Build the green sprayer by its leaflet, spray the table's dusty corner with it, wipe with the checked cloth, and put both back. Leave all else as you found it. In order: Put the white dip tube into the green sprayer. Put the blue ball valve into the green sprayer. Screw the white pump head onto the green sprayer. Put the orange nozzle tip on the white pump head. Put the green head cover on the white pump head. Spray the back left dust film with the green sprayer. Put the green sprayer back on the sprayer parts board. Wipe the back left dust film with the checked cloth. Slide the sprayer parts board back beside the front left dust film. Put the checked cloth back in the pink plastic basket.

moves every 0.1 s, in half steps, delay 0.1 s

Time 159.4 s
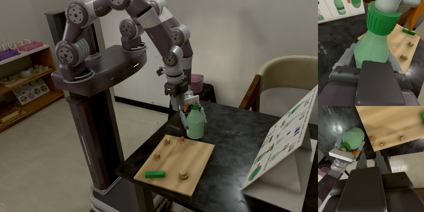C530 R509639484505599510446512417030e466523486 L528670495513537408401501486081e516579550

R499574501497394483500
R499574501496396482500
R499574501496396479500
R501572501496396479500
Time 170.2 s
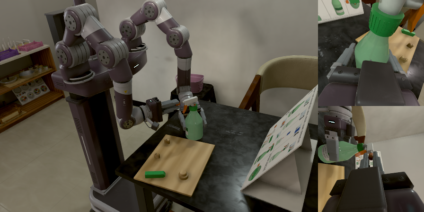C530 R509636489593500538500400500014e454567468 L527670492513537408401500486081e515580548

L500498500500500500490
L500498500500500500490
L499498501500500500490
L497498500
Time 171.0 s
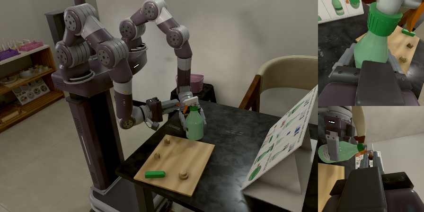C530 R509636489593500538500400500014e454567468 L527670492513537408401500486081e515580548

hold
hold
R501498501
R506498503
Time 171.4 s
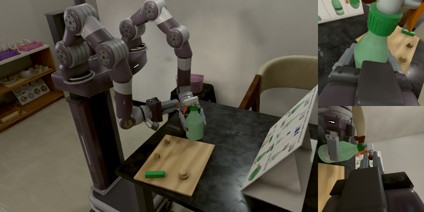C530 R509636489593500538500400500014e454567468 L527670492513537408401500486081e515580548

R509498503
R509498503500498500500
R510500504
R510500504
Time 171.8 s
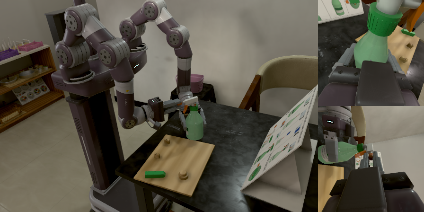C530 R511636489592500539500400500014e455567468 L527670492513537408401500486081e515580548

R510498504
R509498506
R509498506
hold
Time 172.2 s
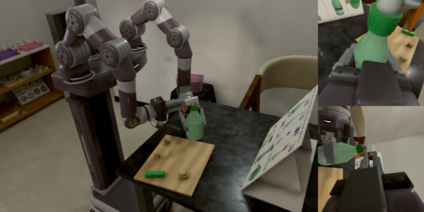C530 R513635490592500539500400500014e456567469 L527670492513537408401500486081e515580548

R503500503
R497500500 L499498501500500500500
hold
hold
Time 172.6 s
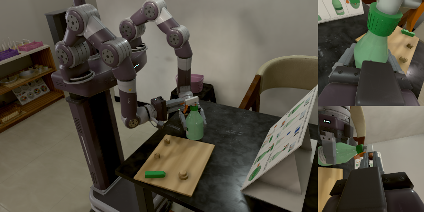C530 R513635490592500539500400500014e456567470 L527670492513537408401500486081e515580548

hold
hold
hold
R506500506
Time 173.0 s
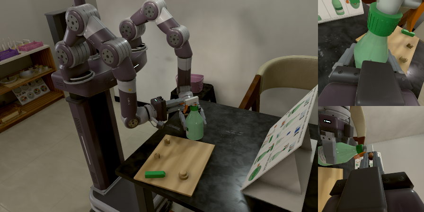C530 R513635490592500539500400500014e456567470 L527670492513537408401500486081e515580548

R511500508
R516500510
R517502508
R518504510
